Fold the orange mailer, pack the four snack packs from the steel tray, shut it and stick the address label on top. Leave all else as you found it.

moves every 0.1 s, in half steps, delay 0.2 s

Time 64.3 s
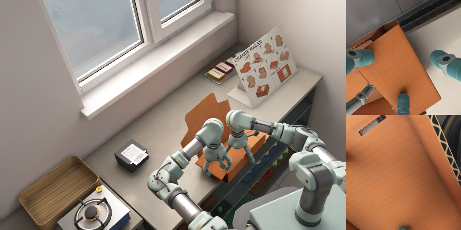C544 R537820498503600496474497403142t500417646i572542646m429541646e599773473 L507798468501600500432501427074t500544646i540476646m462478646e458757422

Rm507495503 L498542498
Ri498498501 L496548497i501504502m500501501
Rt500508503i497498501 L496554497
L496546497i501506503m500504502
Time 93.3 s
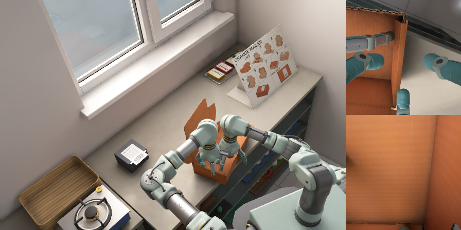C544 R523820488490599491548497412142t500418646i571541646m430542646e590782467 L503796467502600503515502401055t500536646i531482646m470482646e452750418

Rm499499500 L496504509500460498500t500497499i495502499m504503499e500500500
L490514518500472498500t500487496i483510494m517510494e505516503
Rt500503502m498500500 L487518522500484500500t500496499i495503499m506503499
Lt500486496i484509494m516509494
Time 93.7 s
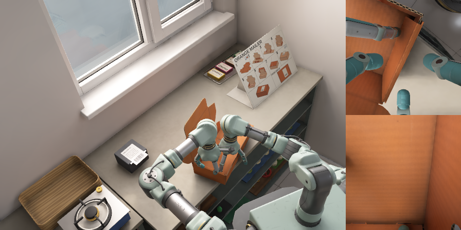C544 R523820488490599491548497412142t500417646i572542646m430541647e590782467 L503796468503600504541503409054t500535646i530482646m470483646e451748418

L496504507t500506502i508496503m492495503
Ri499499500
Rm498501499 Lt500509503
Ri499499500
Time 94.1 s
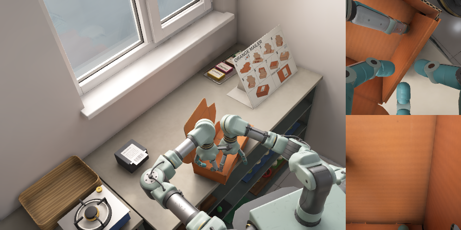C544 R523820488490599491548497412142t500417646i572541647m430540648e590782467 L501799471502600504548503412027t500524644i518490643m482490643e452750418

Rm498501498 L496502499500498500500
Rm497501498 L486508499500494500500
Rt500504501 L480524498t500498499i497502499m503502499
L484546499t500491498i489506497m511506497
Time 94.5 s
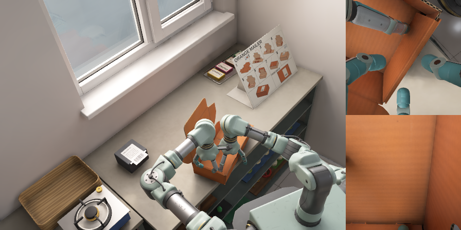C544 R523820488490599491548497412142t500417646i570541647m430540647e590782467 L501799471502600504548503412050t500533647i528484646m471484646e452750418

L494566501t500498500i498501500m502501500
Rt500504502m497502499 L500576502t500489497i487508495m513508495
L502572500t500502501i503498501m497499501e511564494
Ri501500500 L502562500t500502501i504497502m496498502e511556494
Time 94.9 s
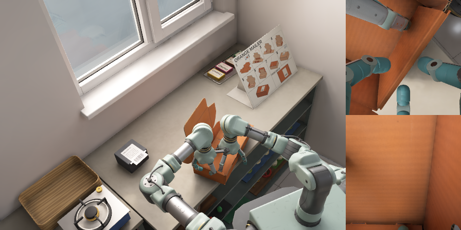C544 R523820489490599491548497412142t500418646i570541647m429541647e590782467 L499808471502600504550502413038t500528646i523487645m477487645e451757416

L502544502t500500502i501499503m499499503
L502526502i498501501m502500501
R498508498493496492500 L502512502t500496500m504502500
R488498498500490490500 L502504500t500495500i496502500m504502500
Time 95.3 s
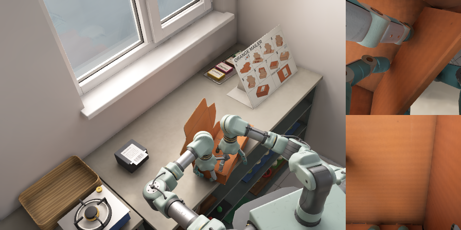C544 R523820489490599492548497412142t500418647i571541646m429541647e590782467 L499818471502600504550502413038t500527646i523486646m477487646e452764415

R480492496502488488500 L500500498t500500501i496502500m504502500
R479490492504488491500i499500501m499501499 Lt500501500i496502500m505502500
R484490486501492494500 Li496503500m506502500
R489492485501492496500 L501496494i496503500
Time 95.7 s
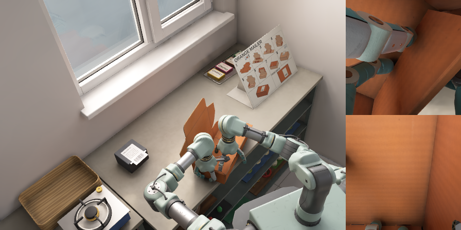C544 R521819489494600493551497414142t500419647i572541646m428541647e587780467 L499820472502600504550502413029t500523647i518489646m479489647e453766415

R491494486t500498499 Li496503500m507503499
R494496489t500497499i498499501 Li496502500m508503499
R496496491m497503498 Li496502500m509503498
Li496502500m509503498
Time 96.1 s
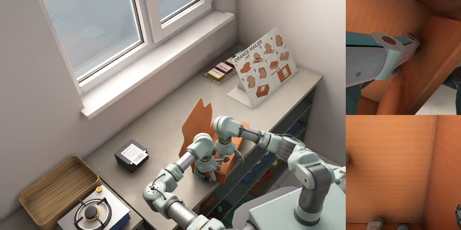C544 R519819487497600494554497416142t500421648i572542647m430540647e584779467 L498819471502600504550503414025t500525647i514492647m481491648e452765415

Ri498498500m495504497 Li496502500m510503498
Li495503500
Rm494505497 Li500500499m510502498
Rm493505497 Lm511502498
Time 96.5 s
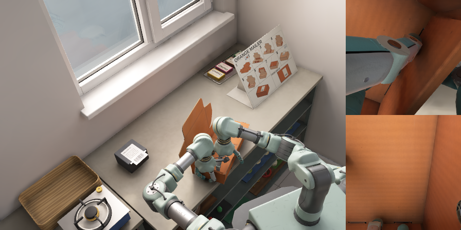C544 R518818487497600494555497416142t500418647i571541647m432539647e584778467 L498820471502600504550503414020t500525647i510494647m483494649e452765415

Rm492505497 Li500499499m512502497
Ri501500500 Lt500499500i498501500m509500497
Rm491505496 Lt500486494i482510489m525510485
Lt500474486i468518474m538517469
Rm490505495 Lt500470481i462521461m544519457
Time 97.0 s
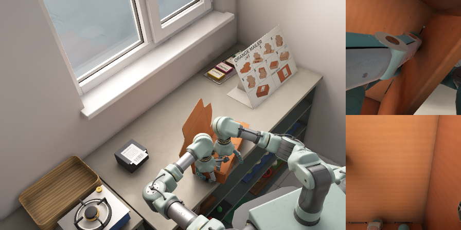C544 R518818487497600494555497416142t500418647i571541646m432541648e584778467 L498820471502600504550503414014t500521645i509495646m487498648e452765415

R499498496500498502500m490505495 Lt500474484i463523461m536509469
R495504497495494503500m489505495 Li463524460m534506472
R492512500491490504500m489505494 Lt500481489i470520473m527508479
R494516499489492506500m489505494 Lt500493497i488508493m510502495
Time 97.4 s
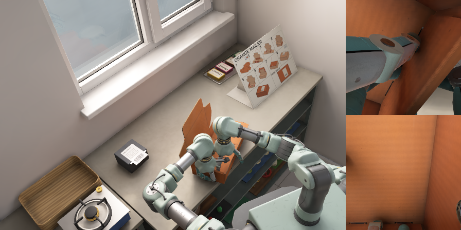C544 R518818487497600494555497417142t500418647i571541647m431541648e584778467 L498820471502600504549503413007t500516643i508494646m494507643e452766414

R496518497489496506500m488505494 Lt500501500i501500500m500499500
R501518494t500501500 Lt500502500i502500500m499499500
L504490501500496498500t500499499i500501499m502500499
Rm487507493 L498456498500492498500t500500499i500501500m501500499
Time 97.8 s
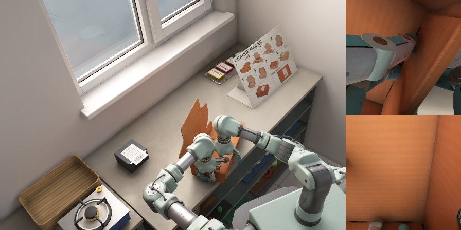C544 R517820488493599490558496419142t500416646i571541646m431540648e583780466 L498820471502600505550503413011t500518644i508493646m492507644e452766414

Rt500503501i500500501m487507493 L493416492500488500500t500503500i503499500m499498499
Rm487508493 L490386488500488500500t500516502i518491500m482485501
Ri500499501 L493386486500494500500t500510502i513494499m487485502
Rt500504502i499498501m487509493 L494416489500510500500t500513502i515493500m486484503e493448503
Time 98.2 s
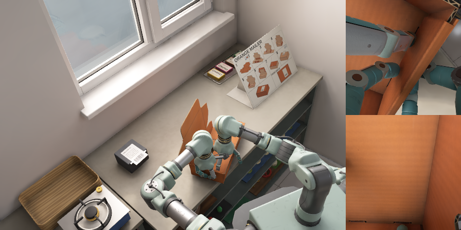C544 R517820488492599490559497419142t500416646i572542646m430539647e583781466 L498811470502600505554503416015t500521644i512492647m490505643e451761415

L496450491498524502500i507497500m493490502
Ri498498501m488510492 L499480494498536502500t500509501i507496501m492491501
Rt500505502m488511492 L501492496498540502500i505497500m493494500
Ri498497501m487511492 L500496498500544502500t500502500m495496500
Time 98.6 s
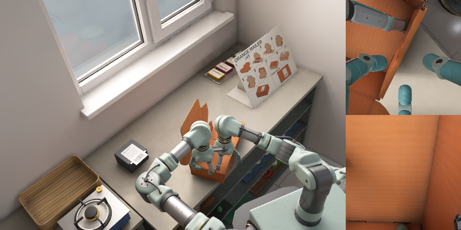C544 R517820488492599490559497419142t500416646i572542647m429538648e583781466 L497798468502600504548503412048t500536646i527484646m474487646e448750415

Rt500505502m487511491 L501498496498544502500i504498500m496497500
Rt500506502i499498500m487512491 L499498496500544502500t500499500
L499498496500544502500t500501500i503498500m497498500
Ri499497500m487512491 L499498496500544502500t500501500e505516503
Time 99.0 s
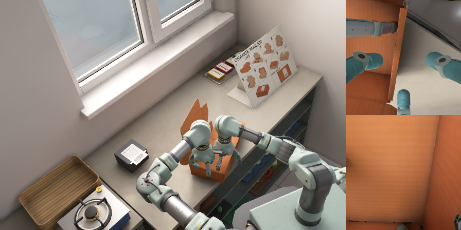C544 R517820488491599490559497419142t500417646i571541647m429539647e583781466 L497797468502600503523502403059t500539647i532482646m468482646e449750415

Rt500506502m487512491 L501498496498544502500t500502500i503498500m497498500
Rm487512491 L501496496498542502500i502499500
L501496496499542504500t500503500i503499500m497498500
Rm486513491 L499496496499542504500t500502500i502499500
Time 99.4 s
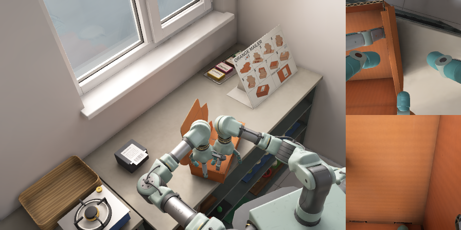C544 R517820488491599491558498419142t500417646i571541646m430540647e583781466 L496797467502600501493501400065t500541647i535480646m465480646e449753415

Rt500507503 L501498496500544502500t500503500i503498500m497498500e509516506
Ri499497502 L501498496498544502500i502499500m498499500
L501498496498542502500
Rm486513490 L500498498500528502500
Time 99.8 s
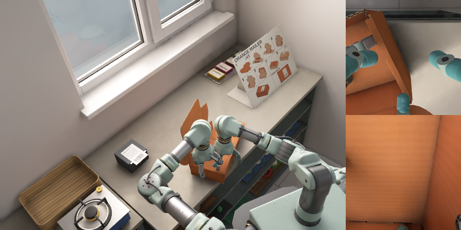C544 R517820488491599491558498419142t500417646i571541646m430540647e583781466 L496797467501600501471501404071t500543646i538478646m462478646e450753416

L500498498
hold
Rm485514490 L500498498500500500500
hold
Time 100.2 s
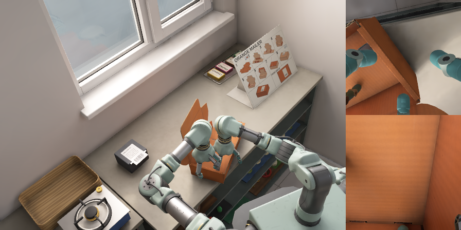C544 R517820488491599491558498419142t500417646i571542647m430540647e584781466 L496797466500600500456500410072t500544646i538478646m462478646e450755416

Rt500507502
Rt500507502m485514489 L498506500500496500500
L494516499500492500500
L494524499
Rt500508503i498496501 L496526497e505530497
Rm485515489 L500524498500498500500e507534497
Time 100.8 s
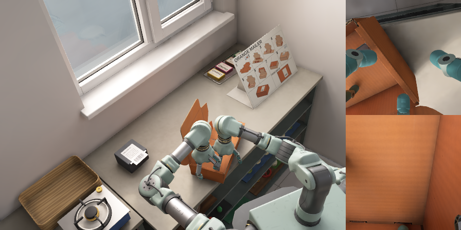C544 R517820488491599491558498419142t500417646i571541647m429540647e584781466 L496799466500600500458500409072t500544646i538478646m462478646e450756416

L502526498e507532497
Ri499496501m485515488 L500534498e507532497
L500542498i500499501m500499501
Li500498502
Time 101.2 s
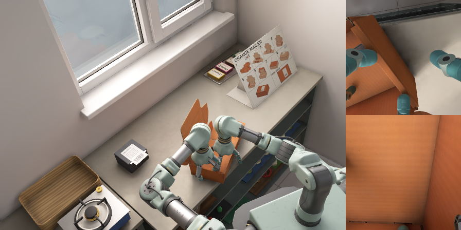C544 R517820488492599491558498419142t500417646i571541647m430541647e583781466 L495801467500600502460502409072t500544646i538479645m461479646e450760415

R503512495491498496500t500509503m484514488 Lm500498502
L499538496i500497503m501498503
Rt500510503i499498501m483514489
Rm483513489 Li500496504m501497503
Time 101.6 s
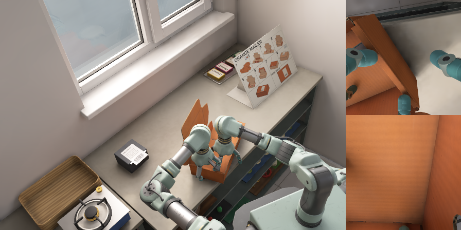C544 R517820488492599491559498419142t500417646i571540647m430542646e583781466 L496802467501600503460504409072t500544646i538480645m461479645e450761414

Rm483513489 Lm501497504
Li500495504m501496504
Rt500510504m483512489 L499536496
R501514496m482512489 L499526496i500494503m500496503
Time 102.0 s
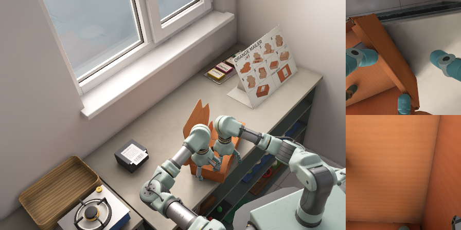C544 R517820488492599491559497419142t500417646i571541647m430542646e583781466 L495802467501600504460504409072t500544646i538480646m462479646e450761414

R502514498t500511504 L500518498i500494503
R507516497491504496500 L502516498491504502500i500494503m500496502
R512516492489510496500 L504516503493510503500i500494502
R519516490489516496500t500509503m482510489e509510498 L505518503493516503500m500495501
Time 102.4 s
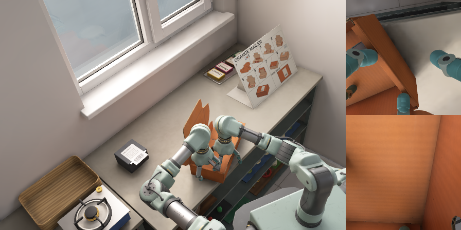C544 R517820488491599491559498419142t500418647i570542647m430543647e583781466 L495801467501600502459503409071t500544646i538479647m462479648e450760415

R523516488489520494500 L509518506495518503500i501494501m499494501
R526514485489522494500i501500500m483508489 L511518506495520503500
R526514485489524494500t500509503i501502499m485507490 L508518510497522504500m499500499
R530516486489526494500m488505491 L510510512499524504500i502499500m500503498
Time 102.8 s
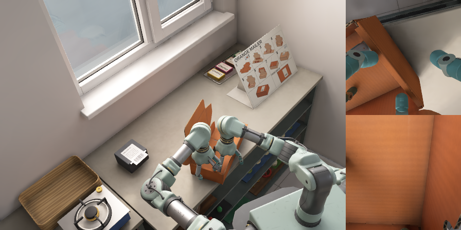C544 R519820487490599492553498415142t500418647i570539647m426546646e586783466 L496801468502600501451502413072t500544646i536479647m462475648e451760415

R532516486489528494500m492504493 L512496513500524502500i500503498
R533516487489528494500i500501500m495502495 L514494511500522500500i500504498m500502499e520514512
R531514488489528494500t500509503m498501495 L514496513500522500500
R528514492489528494500m500499496 L514498513500522500500
